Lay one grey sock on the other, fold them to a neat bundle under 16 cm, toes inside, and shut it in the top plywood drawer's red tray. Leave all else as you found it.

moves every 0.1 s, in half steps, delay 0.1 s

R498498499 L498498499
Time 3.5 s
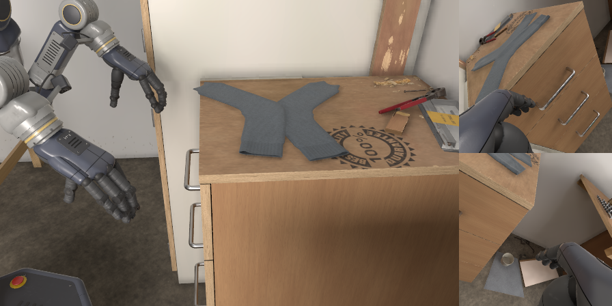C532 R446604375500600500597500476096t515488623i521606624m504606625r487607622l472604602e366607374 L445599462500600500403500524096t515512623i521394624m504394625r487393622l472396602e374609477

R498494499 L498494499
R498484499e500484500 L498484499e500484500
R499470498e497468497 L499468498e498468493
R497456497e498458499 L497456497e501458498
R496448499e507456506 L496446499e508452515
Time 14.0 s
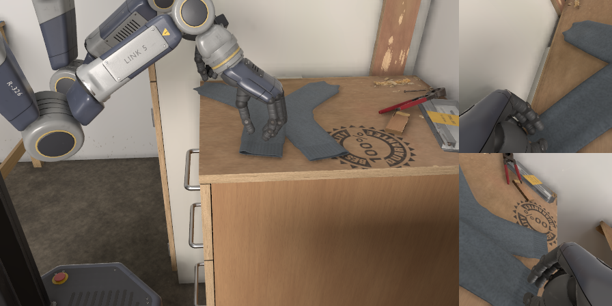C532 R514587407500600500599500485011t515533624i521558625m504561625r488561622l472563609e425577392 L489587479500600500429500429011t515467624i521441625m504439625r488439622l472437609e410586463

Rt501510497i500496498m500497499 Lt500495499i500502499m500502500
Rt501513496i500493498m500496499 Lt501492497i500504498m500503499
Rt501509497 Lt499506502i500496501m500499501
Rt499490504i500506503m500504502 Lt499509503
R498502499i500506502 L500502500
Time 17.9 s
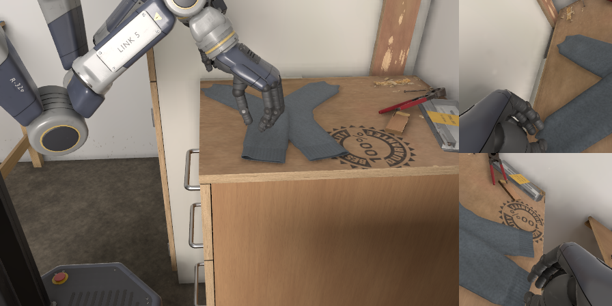C532 R512579402500600500598500478012t515533624i521561625m504560625r488561622l472563609e426575394 L492580476500600500425500434012t515467624i522440625m504439625r488439622l472437609e419584462

R534498502i500506500 L533498499500514500500
R561500505499500502500 L559498499500526500500
R584500505 L583498499500534500500
R594508504502500501500 L596498501500538500500
R597518503502498501500 L602498502500542500500
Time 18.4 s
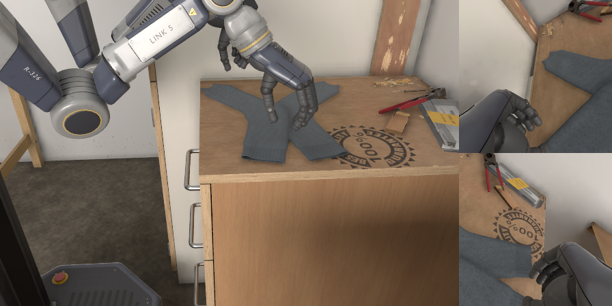C532 R528579403499600500598501478025t515527624i521567625m504567625r488568622l472570609e436570398 L508579476499600500412499452026t515474624i521433625m504433625r488432622l472430609e428582462

R591526505 L603498500500542500500
R580532504500500500500 L602500499500540500500
R559528503 L602504499500538500500
R538520500501500498500 L602512499498536499500
R517510499 L600518498498534499500
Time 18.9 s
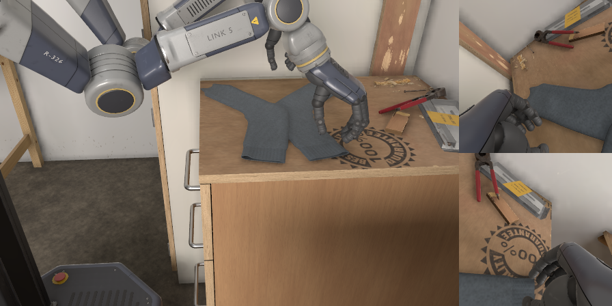C532 R550587404497600500598503479026t515527624i521567625m504567625r488568622l472570609e451560398 L537580476497600500401497488026t515474624i521433625m504433625r488432622l472430609e447573465

L597522499501532498500
L594524499501530498500
L587522500499526497500
L564516499499520497500
L540510499501512498500
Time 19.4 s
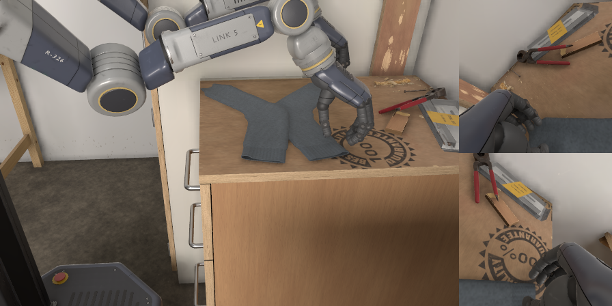C532 R551588404497600500598503479026t515527624i521567625m504567625r488568622l472570609e453559398 L563587477496600500401496516026t515474624i521433625m504433625r487432622l472430609e465556470

L518504497501506498500
hold
hold
hold
R498506499 L498506499
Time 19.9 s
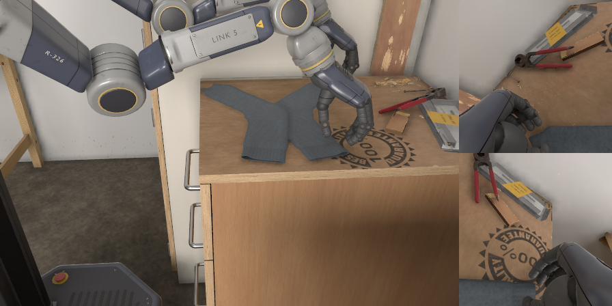C532 R551588404497600500598503479026t515527624i521567625m504567625r488568622l472570609e453559398 L567588477497600501402497521026t515474624i521433625m504433625r487432622l472430609e469551472

R498512499 L498514499
R498520499e499500502 L498520499
R497524498 L498522499
R497522498 L497520498
R498516499 L497514498
